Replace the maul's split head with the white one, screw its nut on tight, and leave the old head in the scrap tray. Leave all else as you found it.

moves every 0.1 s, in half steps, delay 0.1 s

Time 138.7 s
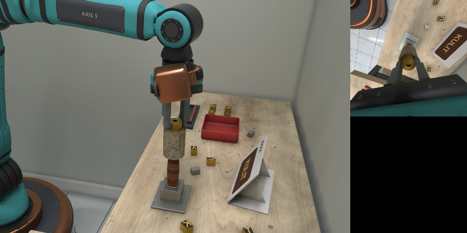C528 R504598424499600500584501554033

R499496502502354500500
R499496502502352500500
R496496501502352500500
R496496501502352500500
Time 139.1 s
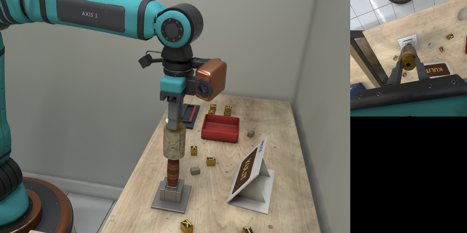C528 R504597424499600500517501599033

R496496501502352500500
R499496502502352500500
R499496502502352500500
R499496502502352500500
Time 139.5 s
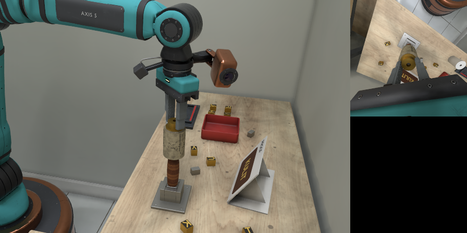C528 R504597424500600499438500579033

R499496502502352500500
R499494502500352500500
R499494502500352500500
R498494500500352500500
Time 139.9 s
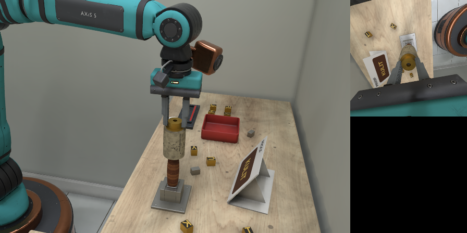C528 R504597424500600500400500507033

R498494500500356502500
R498494500500364500500
R499494502500382500500
R497494503500418500500
